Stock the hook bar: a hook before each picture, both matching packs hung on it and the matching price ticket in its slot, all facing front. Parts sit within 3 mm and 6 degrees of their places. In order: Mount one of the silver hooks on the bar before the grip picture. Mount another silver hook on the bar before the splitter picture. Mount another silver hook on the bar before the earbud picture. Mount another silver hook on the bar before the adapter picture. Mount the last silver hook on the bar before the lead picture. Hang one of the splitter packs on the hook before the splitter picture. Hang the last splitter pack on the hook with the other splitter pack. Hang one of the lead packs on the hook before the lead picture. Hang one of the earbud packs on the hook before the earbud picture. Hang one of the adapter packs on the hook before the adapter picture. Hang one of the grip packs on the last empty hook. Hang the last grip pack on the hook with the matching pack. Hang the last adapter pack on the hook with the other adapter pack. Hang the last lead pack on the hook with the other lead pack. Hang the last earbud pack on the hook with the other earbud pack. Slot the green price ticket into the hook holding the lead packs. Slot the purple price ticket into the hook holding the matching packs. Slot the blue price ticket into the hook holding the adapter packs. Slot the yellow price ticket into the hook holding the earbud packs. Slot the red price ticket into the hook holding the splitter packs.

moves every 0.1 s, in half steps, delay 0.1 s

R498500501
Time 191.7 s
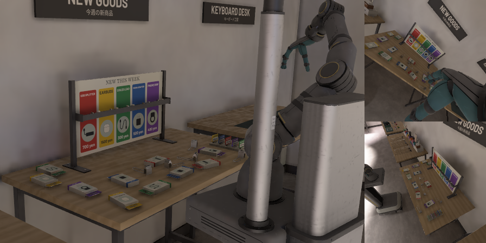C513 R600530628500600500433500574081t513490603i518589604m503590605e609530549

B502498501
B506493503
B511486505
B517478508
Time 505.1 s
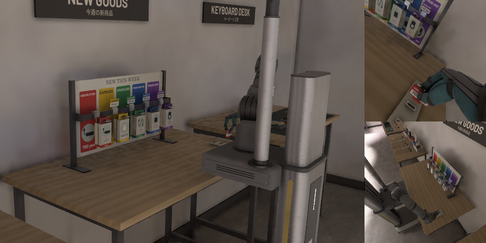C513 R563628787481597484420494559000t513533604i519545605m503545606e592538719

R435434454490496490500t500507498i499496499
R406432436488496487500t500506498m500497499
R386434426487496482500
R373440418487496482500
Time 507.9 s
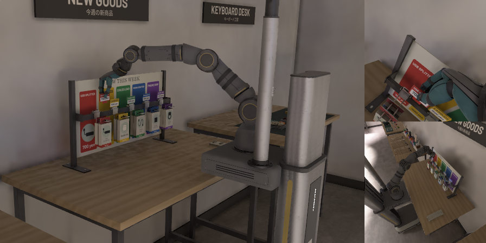C513 R418573702485598485417496556000t512532605i518545606m503544606e526534684

R472532493
R489524498
hold
hold
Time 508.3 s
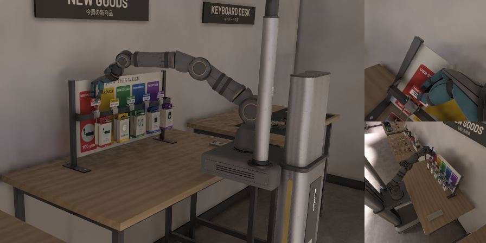C513 R412578699482597484417494556000t512532605i518545606m503544606e521540683

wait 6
R502498503
hold
hold
hold
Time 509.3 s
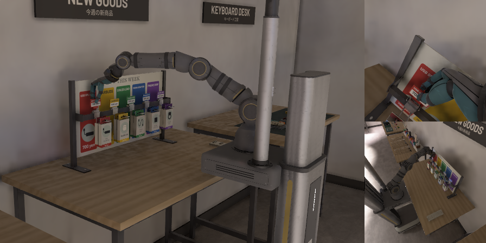C513 R412578700482597484417494556000t512532605i518545606m503544606e521540683

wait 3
R502502503498498501500
R502504503497494502500
R502506503497494502500
R501506502
R501506502
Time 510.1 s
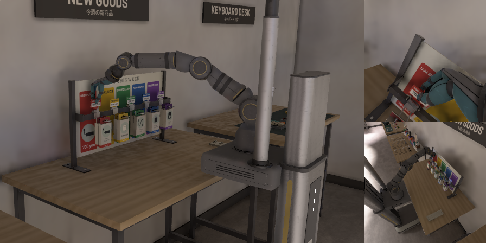C513 R412579700482597483416494554000t512532605i518545606m503544606e521540684

R501506502
R501506502500496500500
R501506502500492500500
R501508502500490500500
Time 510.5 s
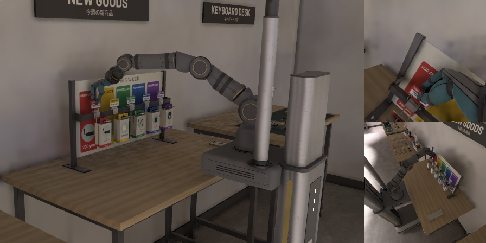C513 R412580700482597482416494553000t512532605i518545606m503544606e522540685

R501508502500490500500
R503508500500492500500
R503506500
hold
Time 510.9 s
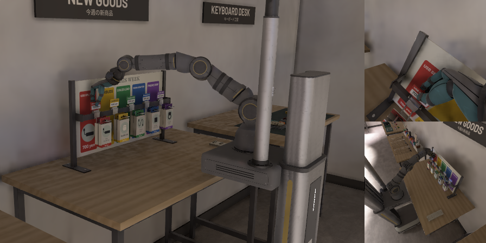C513 R412582700483597482413494548000t513532605i518545606m503544606e522540686

hold
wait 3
Rt500503499i500498499m500499499
Rt499500500i500499500m500499500
Rt500499500i500501500m500501500
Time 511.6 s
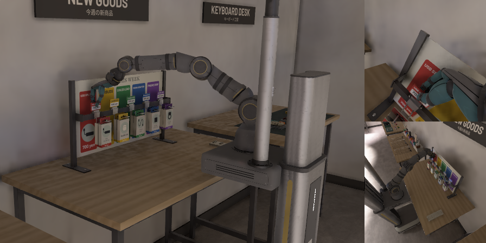C513 R412582700483597481412494548000t513532605i518545606m503544606e522540686

Rt500498500i500502500m500502500
Rt500498500i500503500m500503500
Rt500497500i500503500m500503500
Rt500495500i500506500m500507500
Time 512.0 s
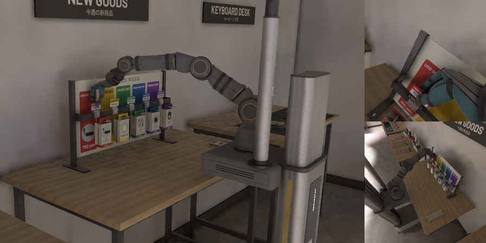C513 R412582700483597481412494548005t512529605i518547606m503546606e522540686

Rt500497500
hold
hold
hold
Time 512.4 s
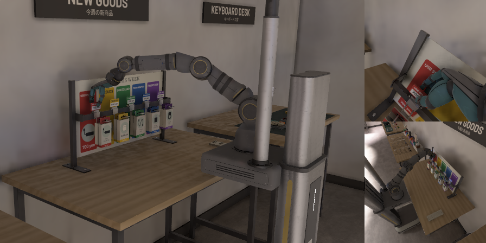C513 R412582700483597481412494548015t512526605i518553606m503553606e522540686

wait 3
R501482502
R503462500
R512432493
R528416484t500499500i499501500m501501500
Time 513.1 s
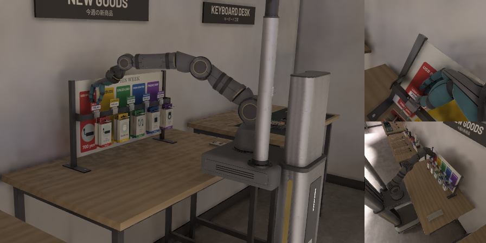C513 R412579700483597481412494548015t512526605i518553606m503553606e522540686

R557424462t500493500i499506500m501507500
R586448442t500488500i500512500m500512500
R607472429t500484500i500516500m500514500e612396472
R613484427t500482500i500517500m500516500
